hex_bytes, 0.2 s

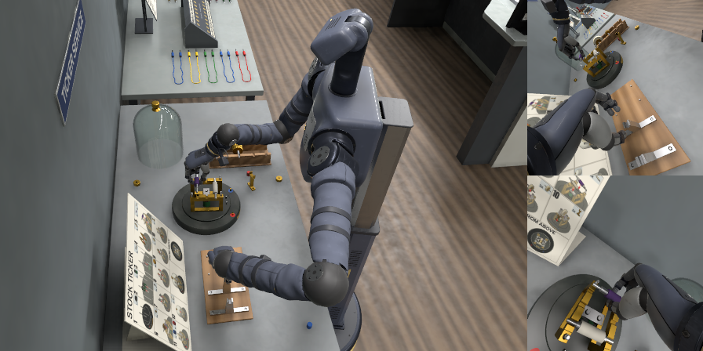R -142 1167 1145, 0 100 0, -99 0 -12, 4, tips 15 34 124, 16 61 125, 7 45 63, -10 42 56, -22 42 51. L -17 1194 795, 0 100 0, 18 0 -98, 38, tips 15 -21 124, 24 -73 125, 6 -73 125, -10 -40 66, -21 -39 60. Base. Camera 1311, 5 70 71, 100 -8 0

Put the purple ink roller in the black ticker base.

81580F8A2800800800FFF8008008008008008008008008008008008008008008008008008008008008009C4800800800800800800800800800800800800800800800800800800
